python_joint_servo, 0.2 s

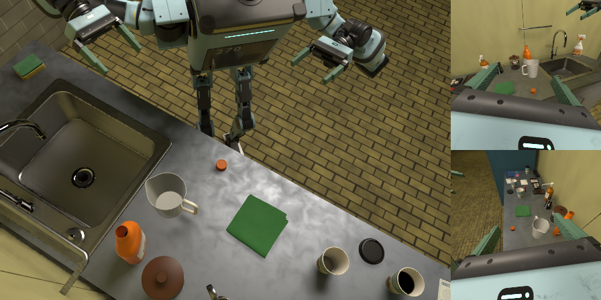R joints 96 112 -27 115 -41 68 -29, 317 -409 459, 74 53 -43, 65 -72 23, 110. L joints 67 46 -13 144 -100 57 1, 378 104 358, 45 -89 -9, -86 -41 -29, 110. Torso joints 456. Camera 913 -360 1138, -40 18 -90, 26 96 8
right.servo_j([1.680, 1.956, -0.469, 2.011, -0.713, 1.183, -0.499])
right.gripper.move(0.110)
left.servo_j([1.176, 0.796, -0.224, 2.511, -1.743, 0.990, 0.024])
left.gripper.move(0.110)
torso.move(0.456)

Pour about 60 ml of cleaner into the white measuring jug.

right.servo_j([1.534, 1.856, -0.417, 1.956, -0.764, 1.082, -0.554])
left.servo_j([1.168, 0.796, -0.224, 2.510, -1.743, 0.987, 0.020])
torso.move(0.457)
